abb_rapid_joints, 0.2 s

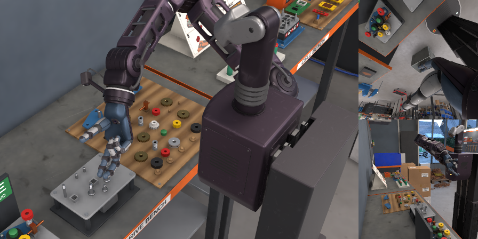R joints 125 5 -96 114 -38 28 -3, 245 253 1279, -20 97 -11, -28 -16 -95, 81, tips 13 -11 103, 20 89 104, 5 90 105, -8 34 56, -18 33 50. Torso joints 764. Base. Camera -275 717 1990, 42 -61 -67, -81 -59 3
MoveAbsJ [124.9,4.7,-95.9,113.6,-37.6,28.1,-3.2], vmax, fine, tool0;
g_MoveTo 80.6;
Set_thumb [12.7,-10.6,103.2];
Set_index [19.9,88.9,104.3];
Set_middle [5.3,89.6,105.3];
Set_ring [-8.1,33.9,56.0];
Set_little [-18.3,32.9,50.3];
Set_torso [764.3];
Set_base [0.0,0.0,0.0];

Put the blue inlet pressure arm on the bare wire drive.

MoveAbsJ [113.9,10.9,-100.4,112.7,-24.2,7.5,15.1], vmax, fine, tool0;
Set_thumb [12.5,-10.3,103.3];
Set_ring [-8.0,33.6,55.9];
Set_little [-18.1,32.9,50.2];
Set_base [0.2,0.1,0.0];
